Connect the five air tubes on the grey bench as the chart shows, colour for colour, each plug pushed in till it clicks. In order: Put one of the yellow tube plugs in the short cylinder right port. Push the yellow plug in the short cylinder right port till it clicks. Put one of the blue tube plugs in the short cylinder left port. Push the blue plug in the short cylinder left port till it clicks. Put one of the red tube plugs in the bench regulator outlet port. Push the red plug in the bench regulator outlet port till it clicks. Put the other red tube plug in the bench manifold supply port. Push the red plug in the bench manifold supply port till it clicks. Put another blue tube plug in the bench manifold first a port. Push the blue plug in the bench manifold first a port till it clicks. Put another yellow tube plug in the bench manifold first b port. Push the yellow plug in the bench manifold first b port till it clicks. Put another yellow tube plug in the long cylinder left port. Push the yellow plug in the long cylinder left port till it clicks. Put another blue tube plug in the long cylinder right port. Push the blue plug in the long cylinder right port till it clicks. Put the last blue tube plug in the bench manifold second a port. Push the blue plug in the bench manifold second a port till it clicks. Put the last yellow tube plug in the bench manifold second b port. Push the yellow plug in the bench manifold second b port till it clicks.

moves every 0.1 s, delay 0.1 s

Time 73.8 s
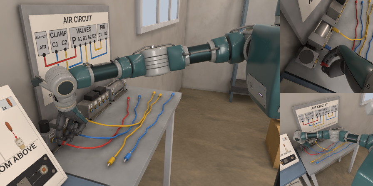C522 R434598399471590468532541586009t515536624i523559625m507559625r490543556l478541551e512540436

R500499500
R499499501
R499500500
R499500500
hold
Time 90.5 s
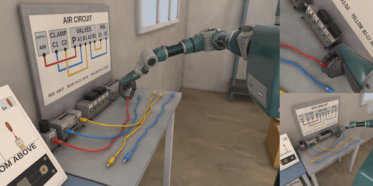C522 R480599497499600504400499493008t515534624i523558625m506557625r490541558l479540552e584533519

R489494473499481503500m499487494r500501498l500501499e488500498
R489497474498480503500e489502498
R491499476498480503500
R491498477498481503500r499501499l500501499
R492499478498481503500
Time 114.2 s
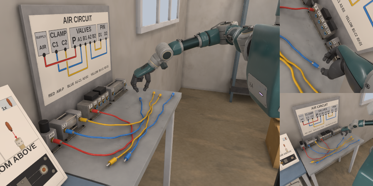C522 R497595509495598517401497488022t515529624i524566625m506566626r490540566l478539559e603525520

hold
hold
hold
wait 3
R500499498
hold
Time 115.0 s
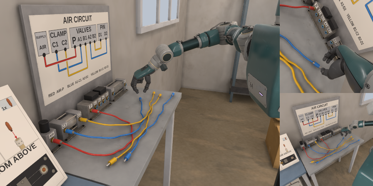C522 R497596509494598517401496488022t515529624i524566625m506566626r490540566l478539559e603525520

hold
R501499499
R501502497
R501506494500499500500
R500511492
R500514494
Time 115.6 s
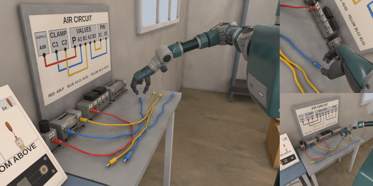C522 R497598508494598516401496487022t515529624i524566625m506566626r490540566l478539559e602526520

R501514497
R501513498
R501511499
R501509499
R501506499
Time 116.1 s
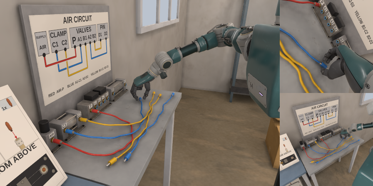C522 R497605507495599516401497487022t515529624i524566625m506566626r490540566l478539559e600527520

R501504499
hold
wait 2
R501501499t500503500i500499501m500496500
Rt500505500i500496501m500494500
Rt500505500i500496500m500494499
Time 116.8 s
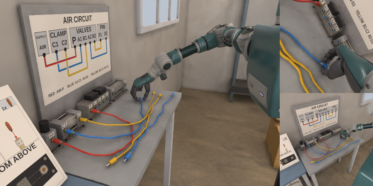C522 R497606507494598516401496487019t515530624i524564625m506564626r490540566l478539559e599528520

Rt500505500i500494500m500494500
Rt500505500i500493500m500494500
Rt500499500i500494500m500500499
Rt500502499i500496499m500498499
Rt501511497i499495498m500494498
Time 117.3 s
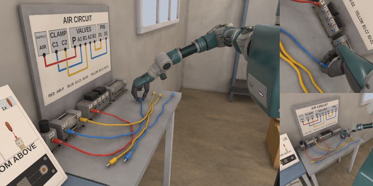C522 R496606507494598516401496487011t515533625i524559626m506558626r490540566l478539559e599528520

Rt502520494i498492497m500490497r500500497l501500497
Rt503525491i497489496m499488495
Rm499488494r500500497
Rt503523491r500500497l501501498
R502501499l501501498
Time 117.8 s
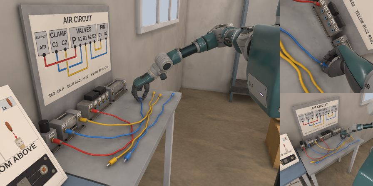C522 R496606507494598516401496487008t515535624i523558626m506557626r491540562l479539556e599528520

R502495499r500500497l500501498
R501487498500499500500
R495480491500495501500t503522491r499500497l500500498
R488478483500490501500
R483485477499485501500m499488494r500501498l500501498
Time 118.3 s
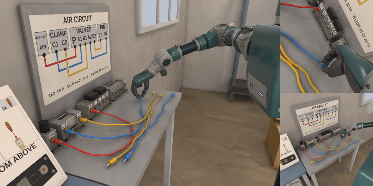C522 R495600505493598516402496482008t515535624i523558626m507557626r490540558l479540553e600527520

R481492475499483502500
R481497476499482502500
R482498477499482502500r499501499l500501499e480505500
R483498478498482503500
R484498478498482503500
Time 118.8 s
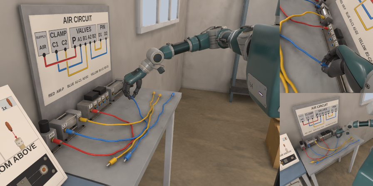C522 R485597493485598511412492452008t515535624i523558626m507557626r490541557l478542551e592530520

R485500478499482502500t502522492r500502499
R484499479499483502500
R484499479499483502500
R483498479499482503500
R483498478499482503500
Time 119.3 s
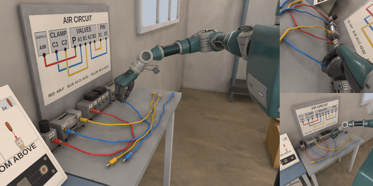C522 R475596482478598503433487427008t515535624i523558626m507557626r490543556l478542551e581535518

R482499477498482502500
R480499476499482502500
R479499476499483502500
R480500478499486502500
R482500481499490502500
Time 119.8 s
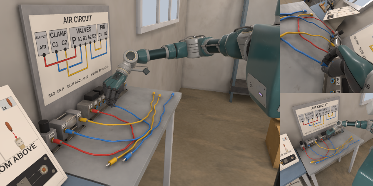C522 R464596469475597493460483410008t515535624i523558626m507557626r490543556l478542551e565541513

R486500485500495501500
R491500490
R496500494
Rm499487493
hold
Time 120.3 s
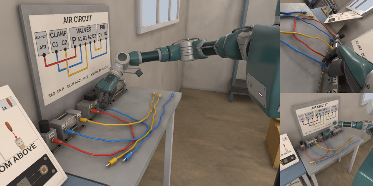C522 R458597464475596491466483408008t515535624i523558626m507557626r490543556l478542551e556544508

hold
R501499499
Rt502514494i499493497m499494498
hold
Rt499497503i501499502m500500503r500497510l501497509
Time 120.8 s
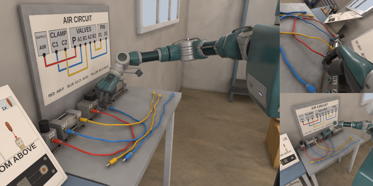C522 R458597464475596491466483408000t516544622i522553624m507551623r490543556l478542551e556544508

Rt499498502i501499501
Rt499500501i501498500
Rt501508497i499495498m499496498r500500502l500500501
Rt500504499i499497499m499497499r500500497l500500497
Rr500500498l501500498
R505492497501502500500t500499500i500501500m500502500e505493504
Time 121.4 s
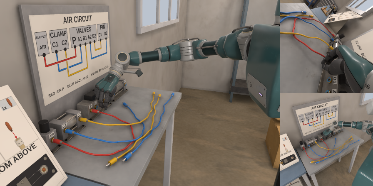C522 R458597464475596491466483408000t515543624i524551625m506550625r490540565l479539559e556544508

R510483497501506499500t500493500i501509501m501509500r500500502l500500501e510487508
R516477503501510498500t500487500i501513500m501514500l500500502e518484512
R520477511502514498500i500512500m500513500r500500502
R520483521503517497500t500492500
R518490527502518497500r500500501
